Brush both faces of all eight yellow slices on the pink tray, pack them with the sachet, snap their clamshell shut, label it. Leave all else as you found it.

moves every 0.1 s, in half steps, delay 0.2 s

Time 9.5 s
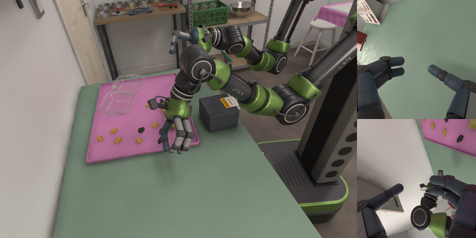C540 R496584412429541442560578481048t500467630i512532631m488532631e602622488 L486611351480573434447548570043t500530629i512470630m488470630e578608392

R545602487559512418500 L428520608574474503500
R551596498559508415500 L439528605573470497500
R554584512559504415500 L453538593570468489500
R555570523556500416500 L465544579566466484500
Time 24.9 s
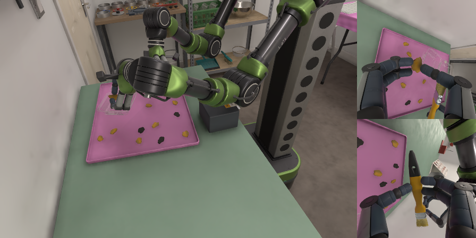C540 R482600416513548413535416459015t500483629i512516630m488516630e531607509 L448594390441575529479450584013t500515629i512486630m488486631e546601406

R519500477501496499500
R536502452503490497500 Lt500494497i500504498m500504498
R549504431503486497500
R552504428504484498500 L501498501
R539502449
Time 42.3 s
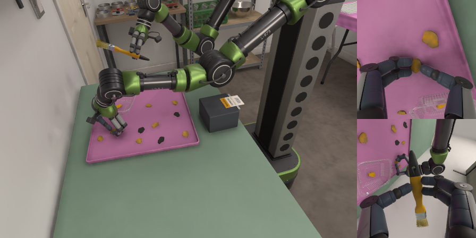C540 R455589451482537409533415459015t500484628i512516630m488516630e525613526 L432640404500600500413500549014t500515628i512484629m488485629e530592423

R584526385510474493500 L541388470508540545500t500497502i500503502m500503502
R588528380511472491500 L548386465508548553500i500503501m500503501
R588528380511472491500 L551386462508552556500t500497501i500504501m500504501
R588528380511472491500 L552386461508552559500t500495500i500505500m500505500
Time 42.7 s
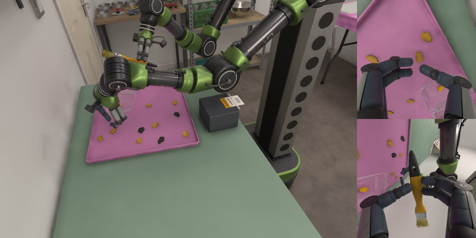C540 R466593436495542409534415459015t500484628i512516630m488516630e528611518 L436624401482598503423484561010t500513629i512486630m488487630e537599419

R574524402508478491500 L543404468506544549500t500495500i500505500m500505500
R548514438505486494500t500511494i500489494m500490494 L527438479506530532500t500495500i500505500m500505500
Lt500496500i500505500m500505500
R508500494 Lt500498499i500501499m500501499
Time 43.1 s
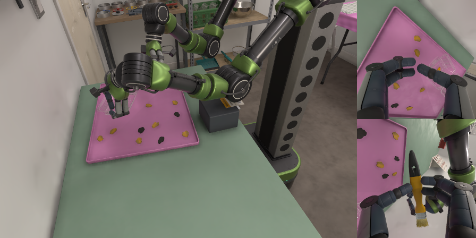C540 R480598418510547412536416459015t500484628i512516630m488516630e530607509 L443607395456589515449462577000t500508629i512492631m488492631e544602412

Lt500496498i500503498m500503498
Lt500495497i500504498m500504498
R504496504 L503500503
R520484529492502506500 L492522512498488487500t500501499i500499500m500499500
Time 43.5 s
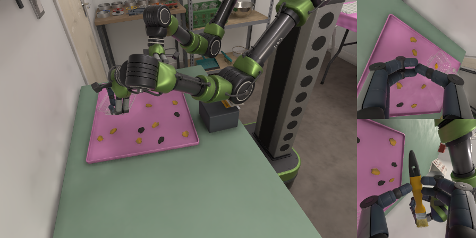C540 R481598416512547413535416459015t500484629i512516630m488516630e530607508 L443605394454587518454459579000t500505628i512495630m488495630e544602411

R539468561482504513500 L478552524496472472500t500512501i500489501m500489501
R556454590474504520500 L466576537495460458500t500521502i500484501m500478501
R564446602468504523500 L461588543494454451500t500519502i500479501
R552456583475504518500 L461592543492450449500t500516500i500484500m500485500
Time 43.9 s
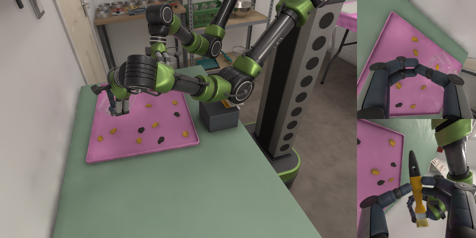C540 R485596420509543410538415463015t500484629i512516630m488516630e535612513 L442610396460591514445464575003t500510629i512491630m488491630e542602415

L461596540492450449500
R516488521493500505500 L463594534491454454500
L467588530493460461500
R503498503 L480566522495472473500
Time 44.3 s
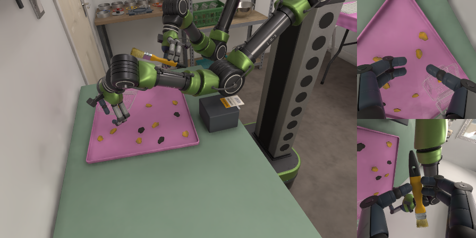C540 R492589432503533406545415472015t500484629i512516630m488516630e540619521 L436625402485599504420485558039t500529629i512473631m488473631e534597421

hold
L499514507
L502502504499498499500
hold
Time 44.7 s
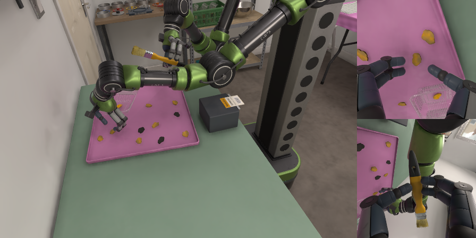C540 R492589432504532405546415473015t500484629i512516630m488516630e541619521 L432636404499600500411499546041t500530629i512472630m488472631e530593424

hold
hold
hold
hold
hold
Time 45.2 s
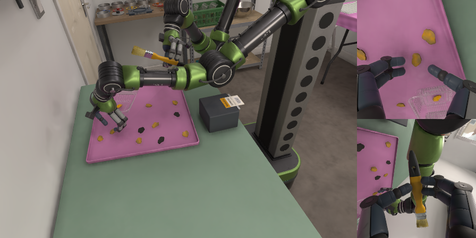C540 R492589432504532405546415473015t500484629i512516630m488516630e540619521 L432636405500600500411500545041t500530629i512472630m488472631e530592424

hold
R503498503
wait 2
L500512500500494500500t500495500i500505500m500505500
L499526501500490500500
L499534501500490500500t500495500i500505500m500505500
L501530501t500499500i500501500m500501500
L501520501t500497499i500502499m500502499
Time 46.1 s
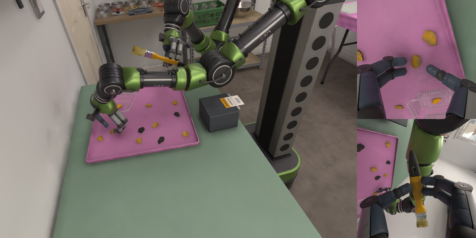C540 R492589432504532405546415473015t500484629i512516630m488516630e541619521 L432639404500600500409500542032t500525629i512476630m488476631e530593424

Lt500498500i500502500m500502500
Lt500499500i500501500
Lt500497499i500502499m500503499
Lt500495499i500504499m500504499
